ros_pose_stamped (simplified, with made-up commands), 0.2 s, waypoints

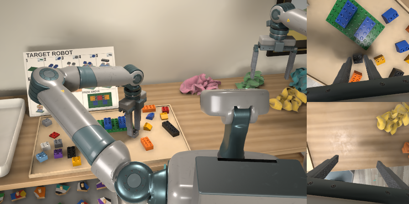R 654 -260 260, 0 0 -100, 0 -100 0, 128. L 548 295 38, 0 0 -100, 85 -52 0, 40. Base. Camera -571 167 859, 85 3 -52, 4 -100 1
right_pose: {position: {x: 0.6536, y: -0.2603, z: 0.2596}, orientation: {x: 1.000, y: 0.000, z: -0.001, w: 0.000}}
right_gripper: {position: 0.1280}
left_pose: {position: {x: 0.5483, y: 0.2948, z: 0.0382}, orientation: {x: -0.872, y: -0.489, z: 0.001, w: 0.000}}
left_gripper: {position: 0.0403}
base: {forward: 0.0000, left: 0.0000, turn_left: 0.000}

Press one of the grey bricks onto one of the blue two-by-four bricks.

right_pose: {position: {x: 0.6539, y: -0.2601, z: 0.2589}, orientation: {x: 1.000, y: 0.000, z: 0.000, w: 0.000}}
left_pose: {position: {x: 0.5478, y: 0.2955, z: 0.0281}, orientation: {x: -0.873, y: -0.488, z: 0.000, w: 0.001}}
left_gripper: {position: 0.0002}
base: {forward: 0.0007, left: -0.0002, turn_left: -0.001}
